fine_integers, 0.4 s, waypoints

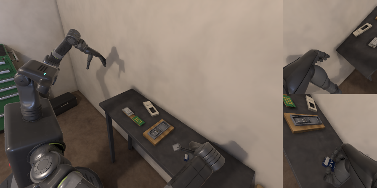R 564 -483 927, -2 -1 -100, 84 55 -2, 12, tips 18 28 106, 18 65 108, 6 45 63, -10 42 56, -22 42 51. L 471 283 1123, 0 0 -100, -99 17 0, 96, tips 15 12 123, 21 -106 124, 4 -106 125, -13 -107 122, -28 -104 102. Base. Camera 142 -584 1540, 54 61 -58, 78 -63 6
56403,-48337,92722,-14924,-27547,327,1209,1773,2790,10644,1762,6514,10797,614,4485,6283,-997,4210,5612,-2189,4199,5052,47147,28285,112281,-20210,24042,-26,9600,1503,1198,12309,2111,-10566,12423,398,-10620,12530,-1255,-10691,12154,-2815,-10437,10222,0,0,0

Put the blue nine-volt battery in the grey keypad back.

56276,-42324,93739,-21351,-22646,415,0,1777,3328,10370,1873,5869,10517,614,4487,6274,-952,4088,5753,-2137,4158,5072,47175,28261,112267,-20212,24045,-23,9600,1501,1196,12309,2111,-10563,12425,398,-10617,12531,-1256,-10692,12154,-2816,-10435,10224,-52,-1,-3
